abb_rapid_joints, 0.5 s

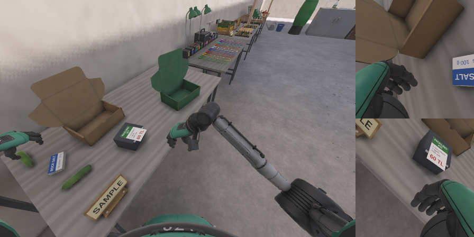R joints 29 23 -40 114 46 -88 -16, 385 -14 916, -4 -13 -99, 36 92 -14, 58, tips 15 10 124, 21 83 125, 4 83 125, -12 84 122, -27 86 109. L joints -11 53 31 74 74 -55 -69, 396 669 876, 14 35 -93, -92 40 1, 68, tips 15 -5 124, 21 -88 125, 4 -88 125, -13 -89 122, -26 -87 110. Torso joints 319. Base. Head 0 43. Camera 106 0 1377, 69 0 -72, 0 -100 0
T_ROB_R: MoveAbsJ [28.8,23.2,-40.5,114.5,45.6,-87.7,-15.9], vmax, fine, tool0;
T_ROB_R: g_MoveTo 58.0;
T_ROB_R: Set_thumb [15.1,10.0,124.4];
T_ROB_R: Set_index [21.3,82.8,125.4];
T_ROB_R: Set_middle [3.9,83.3,125.2];
T_ROB_R: Set_ring [-12.1,83.6,121.5];
T_ROB_R: Set_little [-27.4,86.3,109.5];
T_ROB_L: MoveAbsJ [-10.7,52.9,31.0,73.6,74.1,-55.1,-69.5], vmax, fine, tool0;
T_ROB_L: g_MoveTo 67.9;
T_ROB_L: Set_thumb [14.7,-5.2,124.1];
T_ROB_L: Set_index [20.8,-87.8,125.4];
T_ROB_L: Set_middle [4.2,-88.3,125.0];
T_ROB_L: Set_ring [-12.7,-89.1,121.5];
T_ROB_L: Set_little [-26.3,-87.1,109.7];
Set_torso [319.5];
Set_base [0.0,0.0,0.0];
Set_head [0.0,43.0];

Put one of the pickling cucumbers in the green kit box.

T_ROB_R: MoveAbsJ [28.8,23.3,-40.4,114.5,45.6,-87.8,-15.9], vmax, fine, tool0;
T_ROB_R: g_MoveTo 58.1;
T_ROB_R: Set_thumb [15.1,10.1,124.4];
T_ROB_R: Set_index [21.3,83.0,125.4];
T_ROB_R: Set_middle [3.9,83.5,125.2];
T_ROB_R: Set_ring [-12.0,83.1,121.4];
T_ROB_L: MoveAbsJ [-1.0,55.6,26.3,58.8,70.8,-49.4,-67.7], vmax, fine, tool0;
T_ROB_L: Set_thumb [14.8,-5.7,124.1];
T_ROB_L: Set_index [20.7,-87.4,125.4];
T_ROB_L: Set_middle [4.2,-88.4,125.0];
T_ROB_L: Set_ring [-12.6,-89.3,121.5];
T_ROB_L: Set_little [-27.1,-90.7,108.3];
Set_base [0.1,-0.1,0.0];
